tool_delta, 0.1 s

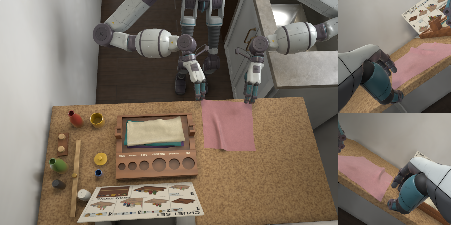R 183 1162 615, 12 86 -49, 16 -51 -85, 34, tips 21 31 153, 30 85 154, 5 86 154. L 429 1178 619, -5 87 -50, 9 50 86, 55, tips 21 -20 153, 30 -96 154, 6 -96 154. Base. Camera 1214, 3 91 41, 100 -3 0

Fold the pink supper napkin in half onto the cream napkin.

R525490517494500499499t500500500i500500500m500500500 L492510517508500500501t500500500i500501500m500500500 B500500500
